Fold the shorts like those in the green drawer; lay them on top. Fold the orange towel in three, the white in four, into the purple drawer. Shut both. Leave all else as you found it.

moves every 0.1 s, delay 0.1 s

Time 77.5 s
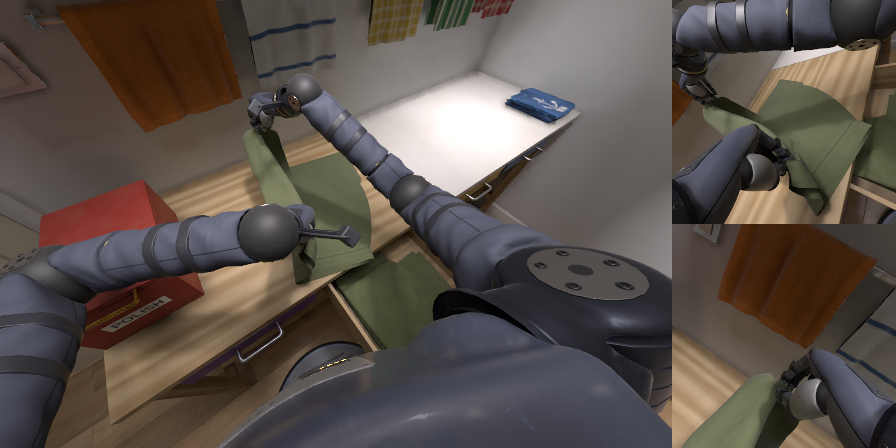C555 R447592394463592515438464570000t516547621i519562626m504558625r487553622l473555609e540592331 L483609314498600500492500400000t513442617i523443626m503449624r488452622l473449609e402575280 E475555

R516512509498501500500 L511508504500503501500
R516512510498501501500 L512508505501502501500
R515513509498500501500 L512508505501502501500
R515514508497500501500 L511509505500503501500
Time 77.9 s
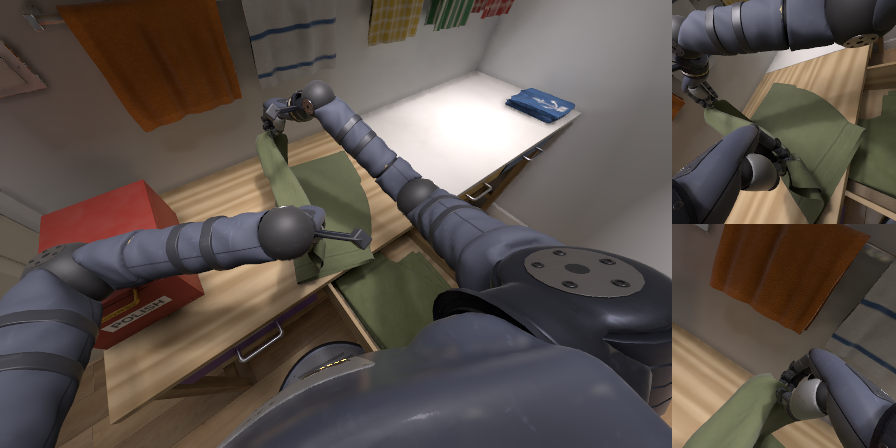C555 R454597398462592512439466571000t516547621i519562626m504558625r487553622l473555609e545593330 L488612316497600501489500401000t513442617i523443626m503449624r488452622l473449609e406576281 E475555

R515515508497500501500 L511510504500503501500
R515516509497500501500 L511510504500502501500
R515517509497500501500 L511510504501502501500
R514517508497500502500 L511511504501503502500
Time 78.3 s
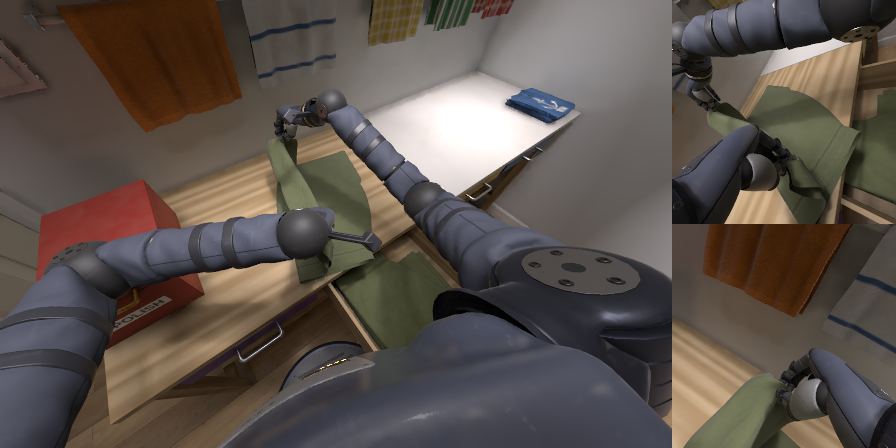C555 R460604401461592508439468573000t516547621i519562626m504558625r487553622l473555609e549595329 L493617318495600501485500401000t513442617i523443626m503449624r488452622l473449609e411578283 E475555

R514517508497500502500 L510511504
R515517508497500501500 L510511504500502501500e510500504
R515517508497500501500 L510511504500503501500
R515518508497500501500 L511510504500503501500
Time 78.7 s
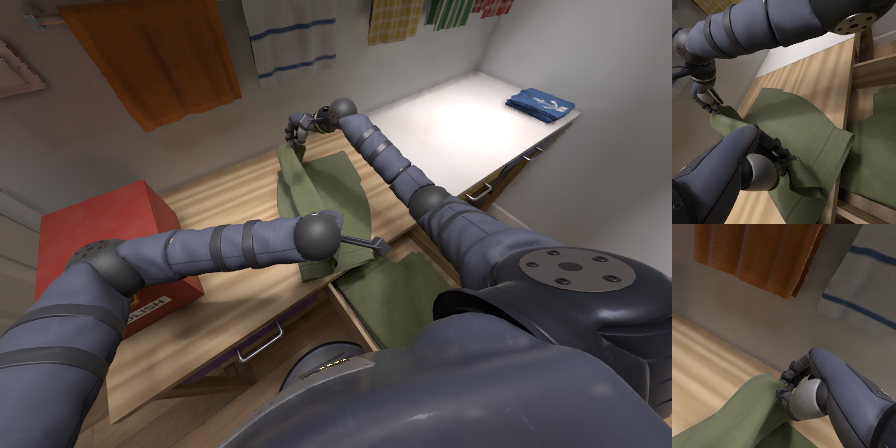C555 R467612405459591504440470574000t516547621i519562626m504558625r487553622l473555609e552597328 L497622320493600501481500402000t513442617i523443626m503449624r488452622l473449609e415579284 E475555

R515518508497500501500 L511511504500502502500
R514516508497500501500 L511510504501502502500
R514516508497500501500 L510510503501502501500e511511499
R513515507497500501500 L509509503500502501500e510514497
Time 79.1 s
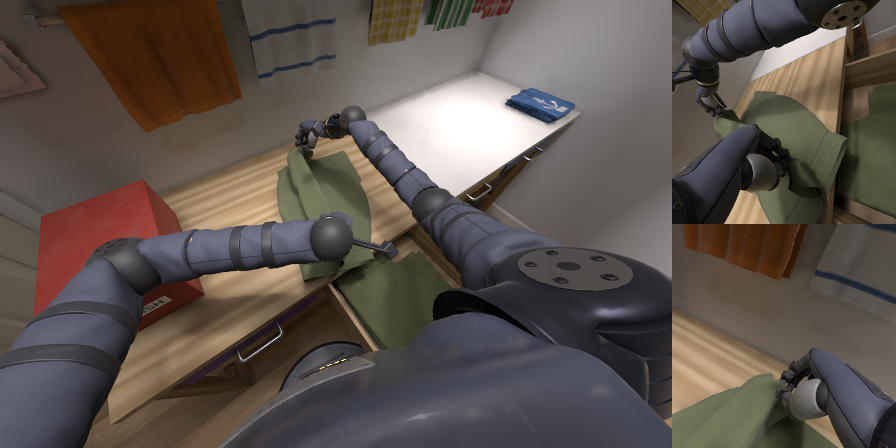C555 R473619408457590500440472575000t516547621i519562626m504558625r487553622l473555609e553597327 L502626322490599502478500402000t513442617i523443626m503449624r488452622l473449609e420580286 E475555

R512514506497500501500 L507508503500502502500e510513497
R511513506497500501500 L507508503501502502500e509511498
R510513506497500501500 L507508503501502501500e509511498
R510512506497500501500 L507507502501502501500e509511497
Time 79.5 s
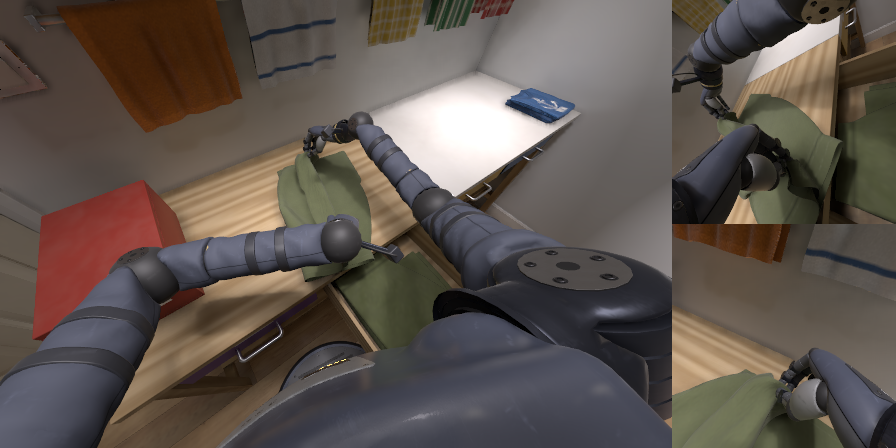C555 R478625411456590495440475576000t516547621i519562626m504558625r487553622l473555609e554597327 L505630324488599503475500403000t513442617i523443626m503449624r488452622l473449609e424586285 E475555

R510512506497500501500 L507506503501502502500e509509497
R510512506497501501500 L507507502500502502500e510509497
R510513505497501501500 L507507502500502502500e509510497
R510513506497500501500 L507508503501502502500e509510497
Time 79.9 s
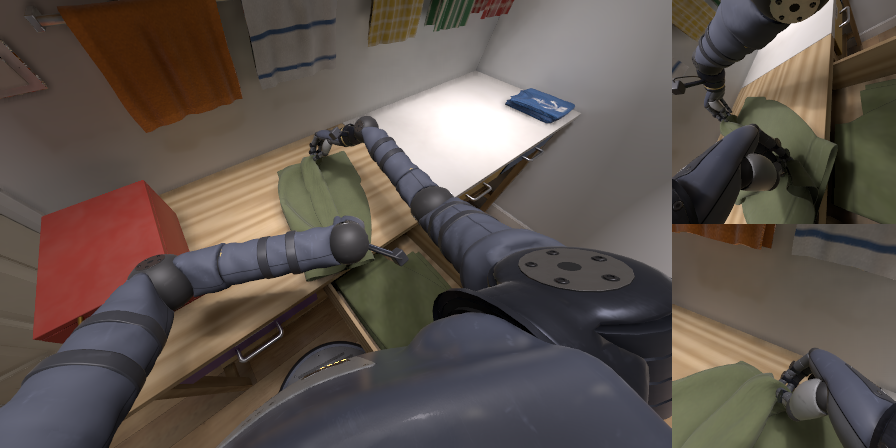C555 R482630413454589492441477578000t516547621i519562626m504558625r487553622l473555609e553597328 L508633325485599504473500404000t513442617i523443626m503449624r488452622l473449609e428590284 E475555

R510512505497500501500 L507507503501502502500e509508497
R506507503 Le505505498
L501501500
hold
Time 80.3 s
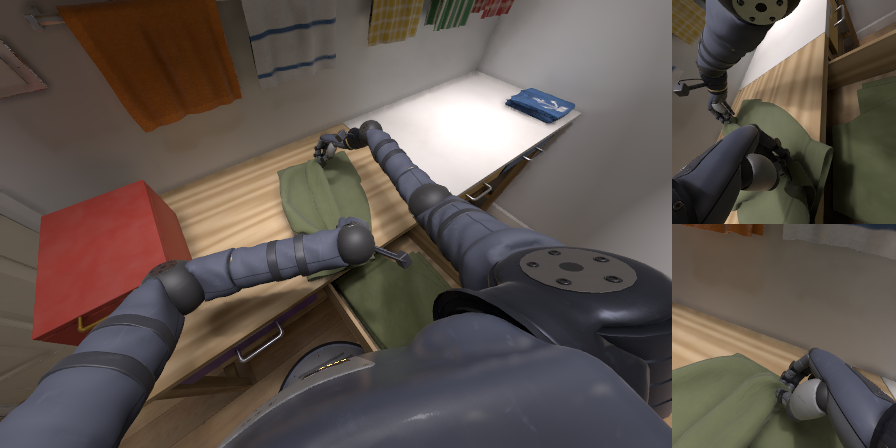C555 R485635415453588489442479578000t516547621i519562626m504558625r487553622l473555609e551596329 L510635326483598505471500404000t513442617i523443626m503449624r488452622l473449609e431593282 E475555

hold
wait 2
R502502501 L503502501
R504504502 L506503502
R504504502 L509503502
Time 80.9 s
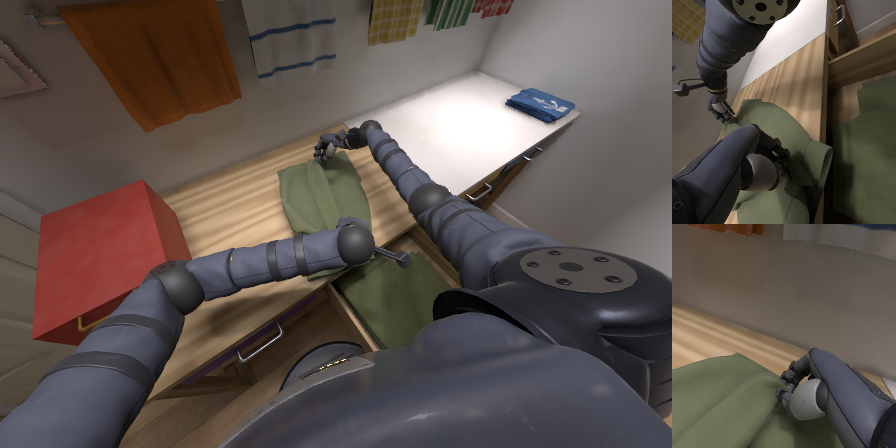C555 R486635415453588489442479579000t516547621i519562626m504558625r487553622l473555609e551596329 L510636326483598505471500404000t513442617i523443626m503449624r488452622l473449609e432593283 E475555

R504504501t503524487 L508503502t506485491i497522490
Rt502517492i501481493m501492497r500500499l500501500 L505502501t505493496i497517493m501504498r499498500l500498500
Rt500501500i502490497m501498499r500504500l499505500 L503501501t503509504i498508497m501498500r499493500l499494500
R501500501t499489503i501497499m500501500r500506500l500505500 Lt502523507i498499499m500492501r500494499l500492500
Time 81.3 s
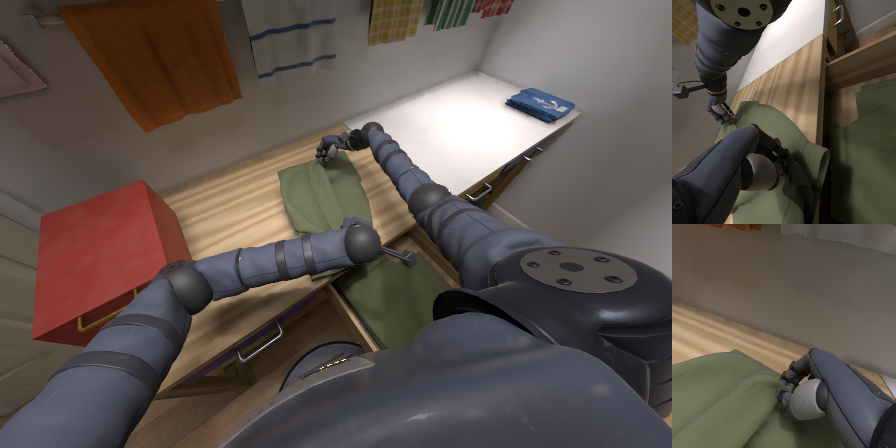C555 R487637415453588489442479579000t517547621i519562626m504558625r487553622l473555609e551596329 L513637327483598505471500404000t513442617i523442626m503449624r488451622l473449609e435594283 E475555

Rt498485503i500499499m500503499r500508500l500506500 L502500500t502524508i498500499m501494502r500492500l500494500
Rt497485503i500502500m500504500l500506500 L502499500t503533508i497495499m500488502r500492500l500493500
Rr500504500 Lt503536510i497497499m501489503r500494500l500495500
Rt500495500i500504500m500504500r500504500l500505500 L501499501t504545509i496492499m501484503r500493500l500492500
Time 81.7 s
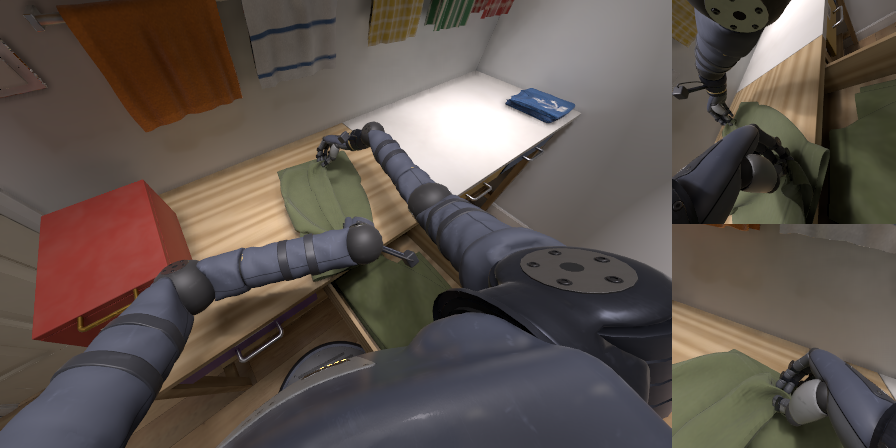C555 R488637416453588489442479579012t515534624i521560625m504561625r487561622l473562609e551595329 L514637327483598505471500404000t513443616i523442626m503448623r487442622l472441609e436594283 E475555

Ri500504500l500504500 Lt504538506i496497499m502486503r500497500l500496500
Rt501498500i500505500m500504500r500504500l500504500 L501500500t500508500i497496499m502483502r500494500l500494500
Rt500497500m500503500r500503500l500503500 L502500500t498494499i498497498m503484501r500494500l500495500
R501500500t500495500i500504500m500504500r500505500l500504500 Lt498489499m503484501r500494500l500494500
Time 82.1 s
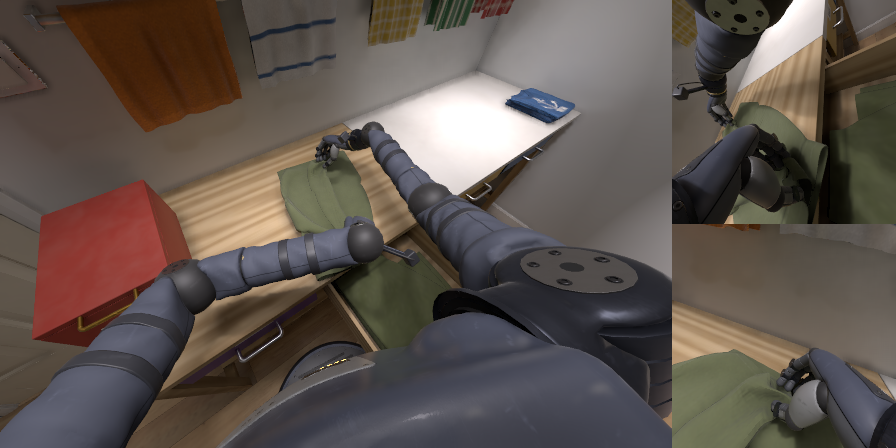C555 R487637416453588489442479579021t515529624i521565626m504565625r487565622l473567609e551595329 L514637327483598505471500404040t518487626i520429626m504436624r487436621l472434609e436594283 E475555

Rt500497500 L501500501t499495499i498500498m503484501r500494500l500494500
Rt500495500i500505500m500505500r501505500l500505500 L501500501i498503498
R500499500500500499500 L501498500t499502500i498505499m503487502r500496500l500496500
R500495498501502496500t500494500i500506500m500506500r500506500l500506500 L499495500500500499500i498508499m502489501
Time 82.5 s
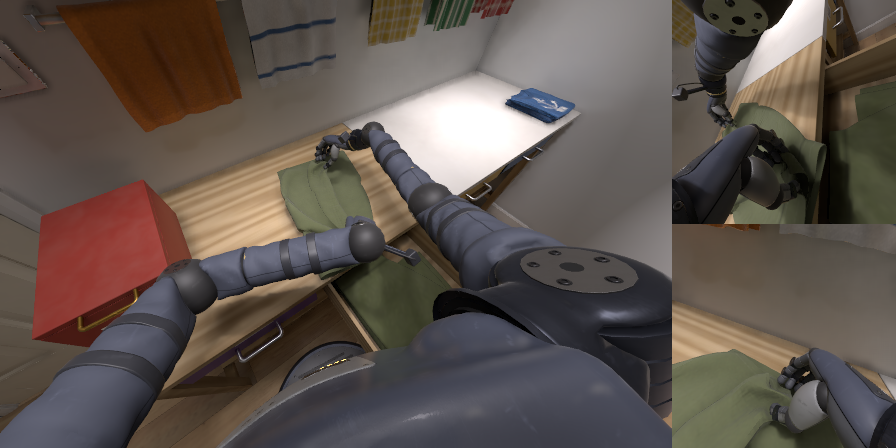C555 R488637416453588489442479579030t515525624i521569626m504569625r487570622l473572610e551595329 L515637327483598505471500404040t516478625i521420625m504425624r487429621l472426609e437594283 E475555

R500491496502503493500t500497500i500503500m500503500r500503500l500503500 L498491501499499497500t500498500i497502500m502488501l500499500
R500490493502504492500t500493500i500506500m500507500r500507500l500507500 L496489501499498497500t500498500i498503500m501494501
R500489493503504492500t500497500i500503500m500503500r500503500l500503500 L496488501499498497500t500502500i499504501m500499501r500498500l500498500
R500489494503504492500t500492500i500507500m500507500r500507500l500507500 L496488501500498497500t500505500i500507501m500503501r500497500l500497500
